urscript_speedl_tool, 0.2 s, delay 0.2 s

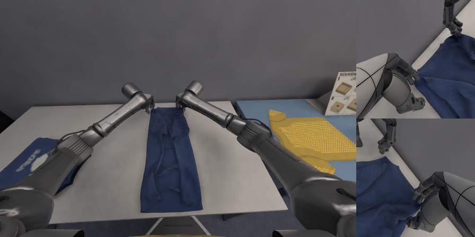R 19 561 628, 0 100 -1, -46 1 89, 40, tips 14 23 134, 25 79 136, 6 79 136, -12 79 132. L -188 560 619, 0 100 -1, -26 -1 -97, 40, tips 14 -23 134, 25 -79 136, 6 -79 135, -11 -80 132. Base. Head 0 46. Camera 644, 0 72 69, 100 0 0

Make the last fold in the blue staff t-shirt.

speedl(in_tool([-0.035, 0.092, 0.017, 0.01, -0.02, 0.36]), a=5) # right
rq_move(155) # right
set_thumb([0.000, 0.000, 0.000]) # right
set_index([0.000, 0.000, 0.000]) # right
set_middle([0.000, 0.000, 0.000]) # right
set_ring([0.000, 0.000, 0.000]) # right
speedl(in_tool([-0.014, -0.088, 0.017, -0.03, -0.01, -0.23]), a=5) # left
rq_move(156) # left
set_thumb([0.000, 0.000, 0.000]) # left
set_index([0.000, 0.000, 0.000]) # left
set_middle([0.000, 0.000, 0.000]) # left
set_ring([0.000, 0.000, 0.000]) # left
set_base([0.000, 0.000, 0.00])
set_head([0.00, 0.00])
